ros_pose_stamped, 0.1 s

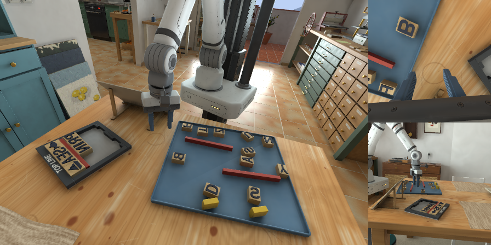R 513 69 94, 0 0 -100, 81 -59 0, 50. Base. Camera 865 386 460, -68 -43 -59, -58 81 8
pose: {position: {x: 0.5132, y: 0.0689, z: 0.0941}, orientation: {x: 0.891, y: 0.455, z: 0.002, w: 0.001}}
gripper: {position: 0.0498}
base: {forward: 0.0000, left: 0.0000, turn_left: 0.000}

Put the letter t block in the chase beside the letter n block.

pose: {position: {x: 0.4637, y: 0.1011, z: 0.0937}, orientation: {x: 0.920, y: 0.391, z: 0.003, w: 0.001}}
